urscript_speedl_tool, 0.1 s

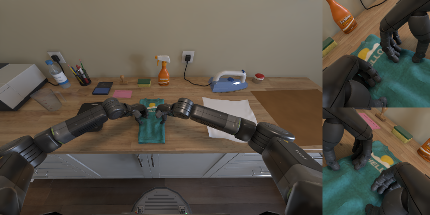R -7 552 409, -21 98 -4, -43 -6 90, 27, tips 15 25 124, 21 67 126, 4 69 125, -12 68 122, -27 69 109. L -99 552 409, 21 98 -4, -43 5 -90, 29, tips 15 -25 124, 21 -69 125, 4 -68 125, -12 -68 121, -27 -72 110. Base. Head 0 48. Camera 1480, 0 74 67, 100 0 0

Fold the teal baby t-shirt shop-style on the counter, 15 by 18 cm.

speedl(in_tool([0.000, 0.000, 0.000, 0.00, 0.00, 0.00]), a=5) # right
rq_move(203) # right
set_thumb([0.001, 0.011, 0.000]) # right
set_index([0.000, -0.023, 0.003]) # right
set_middle([0.000, -0.009, 0.009]) # right
set_ring([0.008, -0.012, -0.001]) # right
set_little([0.000, -0.011, 0.000]) # right
speedl(in_tool([0.000, 0.000, 0.000, 0.00, 0.00, 0.00]), a=5) # left
rq_move(198) # left
set_thumb([0.000, 0.000, 0.000]) # left
set_index([0.000, 0.009, 0.000]) # left
set_middle([0.000, 0.011, -0.001]) # left
set_ring([0.000, 0.000, 0.000]) # left
set_little([0.000, 0.000, 0.000]) # left
set_base([0.000, 0.000, 0.00])
set_head([0.00, 0.00])
